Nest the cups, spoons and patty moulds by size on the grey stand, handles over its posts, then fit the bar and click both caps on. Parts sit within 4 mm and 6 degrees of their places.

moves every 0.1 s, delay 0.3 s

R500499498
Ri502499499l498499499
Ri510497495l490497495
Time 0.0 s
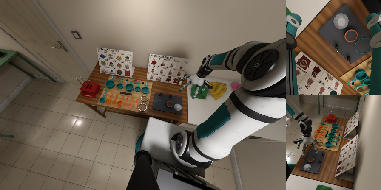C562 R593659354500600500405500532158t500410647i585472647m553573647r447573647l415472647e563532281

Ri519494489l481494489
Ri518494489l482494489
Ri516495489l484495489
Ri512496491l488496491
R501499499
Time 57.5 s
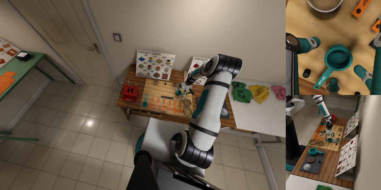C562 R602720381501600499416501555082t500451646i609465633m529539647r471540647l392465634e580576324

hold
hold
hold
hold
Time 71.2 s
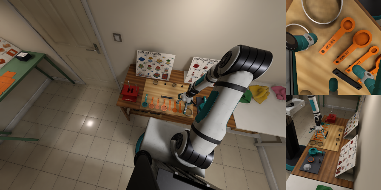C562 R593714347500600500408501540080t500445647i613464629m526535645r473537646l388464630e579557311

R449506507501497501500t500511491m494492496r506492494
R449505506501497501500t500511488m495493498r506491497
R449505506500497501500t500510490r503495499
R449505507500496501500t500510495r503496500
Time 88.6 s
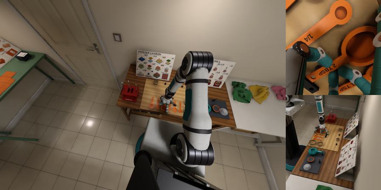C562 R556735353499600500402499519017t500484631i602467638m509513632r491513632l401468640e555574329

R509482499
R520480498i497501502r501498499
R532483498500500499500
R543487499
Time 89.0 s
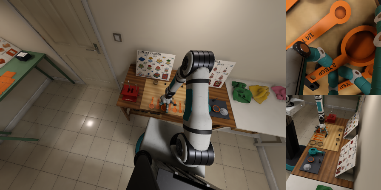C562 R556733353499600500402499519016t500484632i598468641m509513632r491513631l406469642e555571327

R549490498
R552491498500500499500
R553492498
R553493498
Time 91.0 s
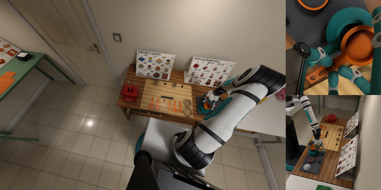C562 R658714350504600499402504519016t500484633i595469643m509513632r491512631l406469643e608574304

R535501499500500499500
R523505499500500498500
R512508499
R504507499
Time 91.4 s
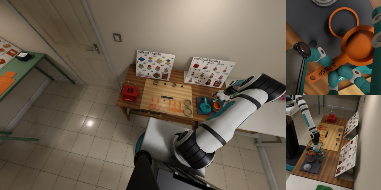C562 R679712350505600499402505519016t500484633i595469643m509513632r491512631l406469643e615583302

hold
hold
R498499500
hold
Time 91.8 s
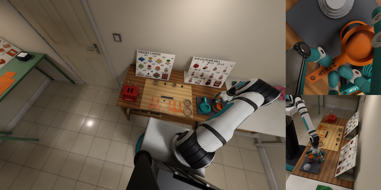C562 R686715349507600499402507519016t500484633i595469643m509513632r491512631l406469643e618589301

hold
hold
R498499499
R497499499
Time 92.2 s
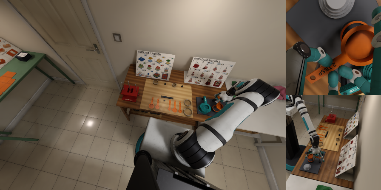C562 R686715350507600499402507519016t500484633i595469643m509513632r491512631l406469643e618589301

hold
Rr499497500
hold
R500498499499500500500
R500499499497500500500
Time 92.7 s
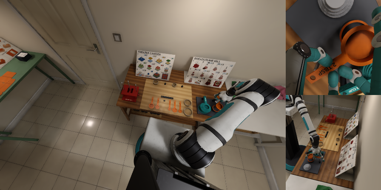C562 R686715350507600499402507519016t500484633i595469643m509513632r491512631l406469643e618589302

R499500499496500500500
R499500499495500500500
R500500499495500499500
R500502499
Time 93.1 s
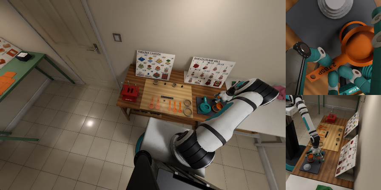C562 R686715349507600496402508519016t500484633i595469643m509513632r490512632l406469643e618590302

R499504499
R499507499
R499508499
R499510499
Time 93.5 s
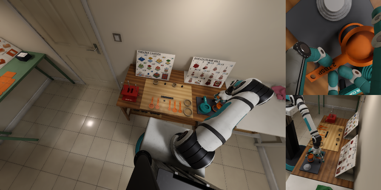C562 R686716349508599491402509518016t500484633i595469643m509513632r490512632l406469643e618593303

R499510500
R499511500
R499510499
R499509499
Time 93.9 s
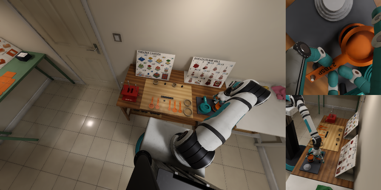C562 R686721349508599491402509518016t500484633i595469643m509513633r490512632l406469643e618595304

R499508500
R499505500
R499503499500500500500i501500499m501498500r500498499l499500500
hold
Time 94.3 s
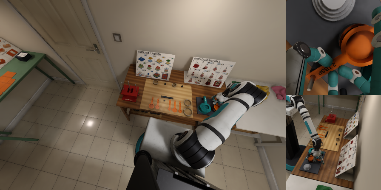C562 R686726349508599491402509518016t500484633i595469643m509513633r490512632l406469643e619599304

hold
hold
Rt500503497i499500500
Rt500501499i499500500m500499500r500499500
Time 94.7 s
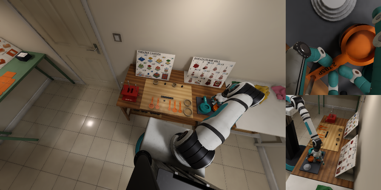C562 R686727349507599491402509518016t500484633i596469642m509513633r491512632l405469642e619601305

Rt500499500m500501500r500501500
Ri501500500m501501500r499501500
Rt500499500
Rt500498500m501501500r499501500
Rt500496500m502503500r498503500
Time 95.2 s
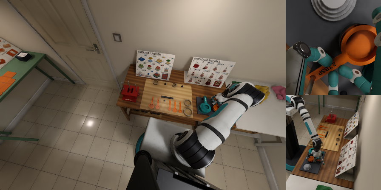C562 R686727349507599491402509518016t500483633i595469642m509513633r491512632l405469643e619601305

Rt500495500i505498497m503505500r497504500l494498496
Ri511496493l488496492
Ri512496491r498503501l487496491
Ri510497492l489496491
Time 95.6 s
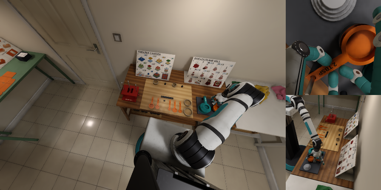C562 R686727349507599491402509518020t500481633i596469642m511514633r490514632l405469643e619601305

Ri507498494l493498494
R499498500m500500499l495498496
R499494500i503499497
R498489499
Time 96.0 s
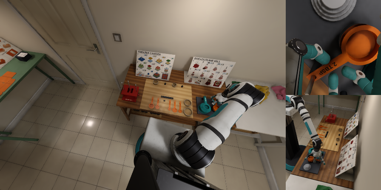C562 R686727349507599491402509518029t500477633i608465634m513518633r487518632l393465634e619601305

R495481499
R488476500
R474479501501500501500
R459486501
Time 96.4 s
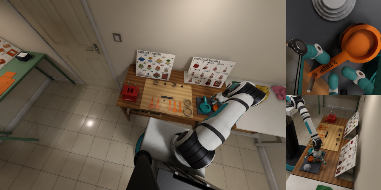C562 R686725349507599491402509518029t500477633i612464630m513518632r487518633l388463629e619599304

R450494501
R445499502500500501500
R444502502501500501500
R444502501501500501500
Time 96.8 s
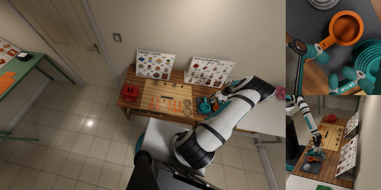C562 R676717350507599492402508519029t500477633i613463629m513518632r487518633l388463630e614586305

R444503501
R444503501501500501500
R444503501501500502500
R444503502
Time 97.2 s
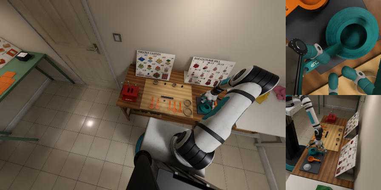C562 R652718351506600493402508519029t500477633i613463629m513518632r487518633l388463630e605576308

R444503502501500501500
R445503502501500501500
R445503501
R445503501501500501500
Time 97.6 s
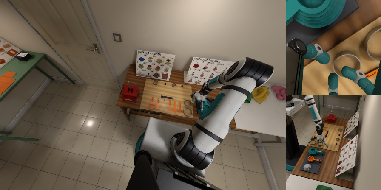C562 R628720352505600494402506519029t500477633i613463629m513518632r487518633l388463630e595570313

R445503501501500502500
R445502501501500502500
R445502502
R445503501501500501500
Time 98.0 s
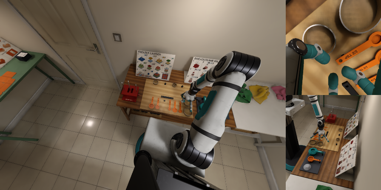C562 R605721353505600495402506519029t500477633i613463629m513518632r487518633l388463630e583566317

R445503501
R445503501501500502500
R445503501502500502500
R445503501
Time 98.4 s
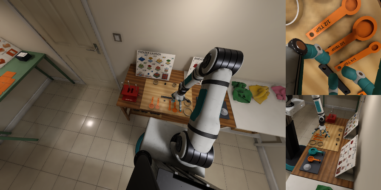C562 R581723355504600496402504519029t500477633i613463629m513518632r487518633l388463630e569565321

R445503501
R446503501501500502500
R448502502
R452502502
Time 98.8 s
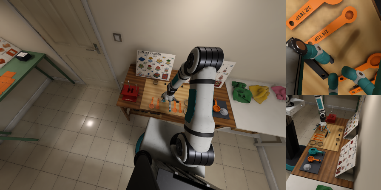C562 R557724356503600498402503519029t500477633i613463629m513518632r487518633l388463630e554565324

R459503500501500501500
R467505500
R479506500501500502500
R489506500
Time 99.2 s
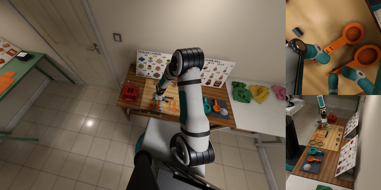C562 R534726357502600499402502519029t500477633i613463629m513518632r487518633l388463630e539567324

R496504499
hold
hold
hold
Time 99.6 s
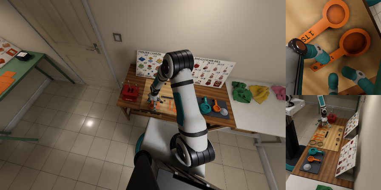C562 R524728358500600500402500519029t500477633i613463629m513518632r487518633l388463630e533570324

hold
hold
R502499499
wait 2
R501499499
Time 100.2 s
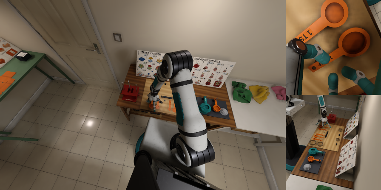C562 R524729358500600500402500519029t500477633i613463629m513518632r487518633l388463630e533570324

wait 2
R500504499
R500508500
R500510500
R501509499
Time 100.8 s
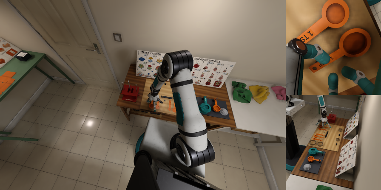C562 R524729358500600500402500519029t500477633i613463629m513518632r487518633l388463630e533570324

R501508498
R501506499
R501505499
R501504499
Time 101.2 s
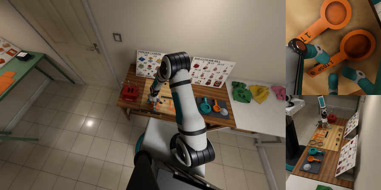C562 R524733358500600500402500519029t500477633i613463629m513518632r487518633l388463630e532574326

hold
R500500498
hold
hold
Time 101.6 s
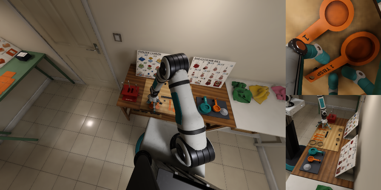C562 R524736358500600500402500519029t500477633i613463629m513518632r487518633l388463630e532576327

R501499499t500502500m499499500r501499500
Rt500505500m497496500r503496500
Rt500505500
Rt500505500m497496500r503496500
Rt500501499m500499499r501499499
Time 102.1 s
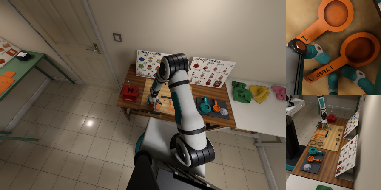C562 R524736358500600500402500519029t500478633i613463629m513518632r487518633l388463630e532576328

Rt500503498i497501503m498498498r502497498l502501502
Rt500503498i494502505m498497498l505502505
Ri494502505l506502505
Ri494502505l506502505
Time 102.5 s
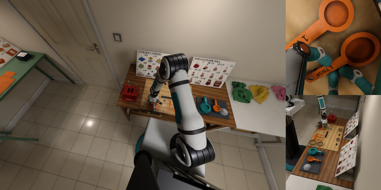C562 R524736358500600500402500519019t500483633i613463629m510514632r490514633l388463630e532576328

Ri494502505l506502505
Ri494502504l506502505
Ri494502504
Ri494502504l501501501
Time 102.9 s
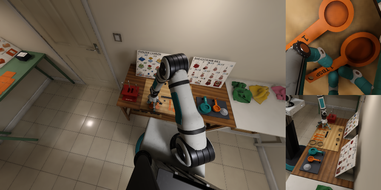C562 R524736358500600500402500519017t500484632i607465634m509514632r490513632l394465635e532576328

R501495499i494502504
R502491499i494502504l499500499
R510487498
R520485498500500499500
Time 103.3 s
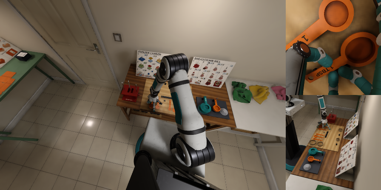C562 R524736358500600500402500519017t500484632i599468639m509514632r490513632l399467639e532576328

R533487497t500503498l502500501
R543490497l504501502
R550492496
R553492496500500499500r501498499l504501502
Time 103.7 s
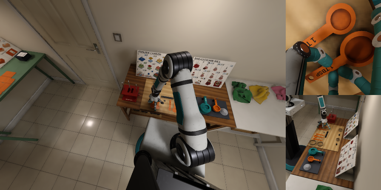C562 R528731358500600500402500519016t500484632i594470643m509513632r491513632l398467638e535572326

R555492496l505501503
R555492496
R555492496500500499500
R555492496
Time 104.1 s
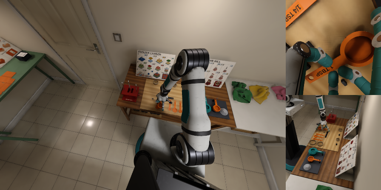C562 R548728356501600500402501519016t500484632i593470643m509513632r491513632l403468641e549568325

R555492496500500498500
R555492496
R555492496
R556492496499500499500
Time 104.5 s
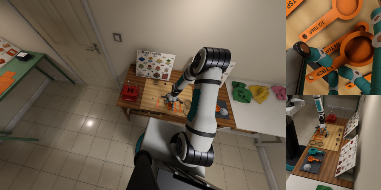C562 R572725355501600500402501519016t500484632i593470643m509513632r491513632l406469643e565566323

R555492496
R555492496
R555492496500500498500
R555493496
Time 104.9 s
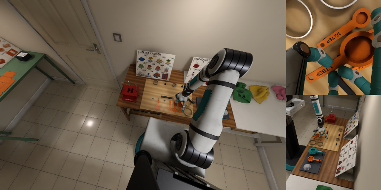C562 R595722353503600500402503519016t500484632i593470643m509513632r491513632l407469643e579565318

R554492496
R555492496
R555492496
R554492496500500498500
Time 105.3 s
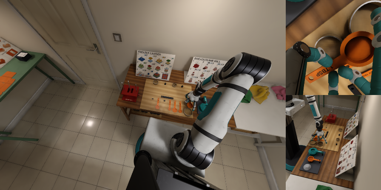C562 R619719352504600499402504519016t500484632i593470643m509513632r491513632l407469643e591566312

R554492496
R554492496
R554492496
R554492497
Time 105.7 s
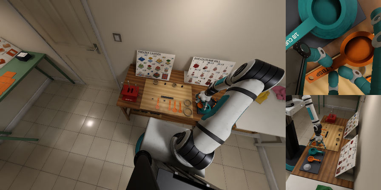C562 R642716350504600499402505519016t500484632i593470643m509513632r491513632l407469643e601569307

R552493497500500498500
R548494496
R540498497
R532503497
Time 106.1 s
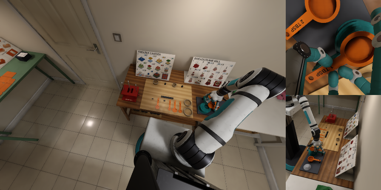C562 R666713349505600499402505519016t500484632i593470643m509513632r491513632l407469643e610576303

R519507498
R508508499
R501505500
R499502499500501499500
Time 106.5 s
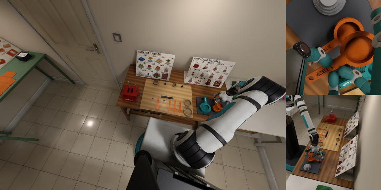C562 R684713348506600499402506519016t500484632i593470643m509513632r491513632l407469643e617585301

hold
R499498499500500499500
hold
R499499500
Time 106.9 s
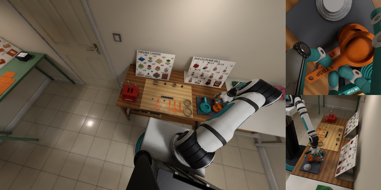C562 R686715348507600499402507519016t500484632i593470643m509513632r491513632l407469643e618589301

R498501500
R498503499
R499503499
R499504499
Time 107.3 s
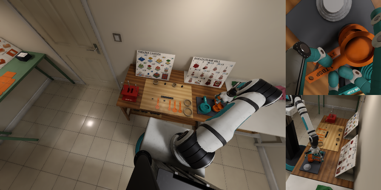C562 R686715348507600499402507519016t500484632i593470643m509513632r491513632l407469643e618588301

R499506499
R499508499m500497499r500498500
R499509499
R499510499
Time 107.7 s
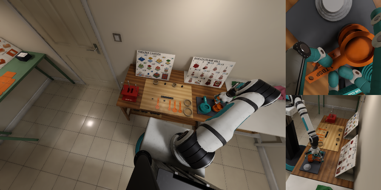C562 R686717348507600499402507519016t500484632i593470643m509513632r491513632l407469643e618589301

R499510499
R499510499
R499508500
R499506500
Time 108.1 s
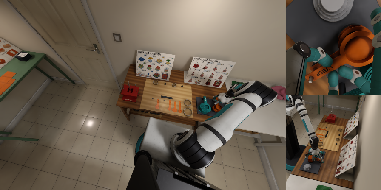C562 R686721348507600499402507519016t500484632i593470643m509513632r491513632l407469643e619593302

R499504499
R499503499
R499502499r500497498
hold
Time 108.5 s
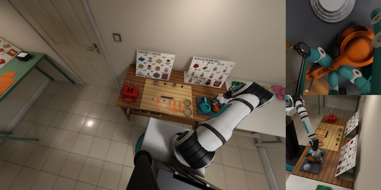C562 R686725348507600499402507519016t500484632i593470643m509513632r491513633l407469643e620596302

hold
hold
hold
hold
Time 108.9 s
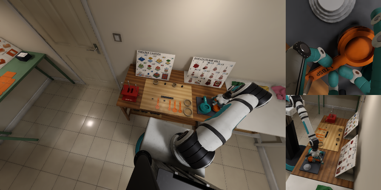C562 R686727348507600499402507519016t500484632i593470643m510513632r491513632l407469643e620597302

R498499500
R497498500
hold
hold
R499499499
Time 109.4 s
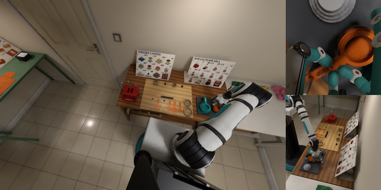C562 R686727348507600499402507519016t500484632i593470643m509513632r491513632l407469643e620597302

hold
Rt500502498m500499499r500499499
Rt500499500m499500500r500499500
Rm500501500r500501500
Rt500499500m501501500r499501500
Rt500499500m502501500r499502500
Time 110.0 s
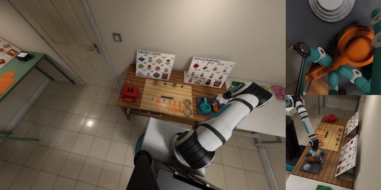C562 R686726348507600499402507519016t500484632i593470643m509513632r491513632l407469643e620596302

Rt500498500m502502500
Rt500495500i501500499m503504500r497504500l499500499
Ri510497494r497504500l490497494
Ri513496492l487496492
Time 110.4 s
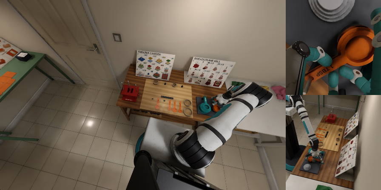C562 R686726348507600499402507519019t500482632i593470643m510514632r490514632l407469643e620596302

Ri513496491l487496491
Ri508497493l491498493
hold
R499497499i504499497l496499497
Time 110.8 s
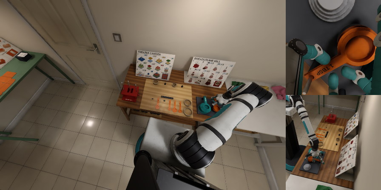C562 R686726348507600499402507519028t500478632i604466637m513517632r487518632l396466637e620596302

R499493499i504499497l496499496
R498485499l496498496
R497478499i504499497l497499497
R489474500i504499496
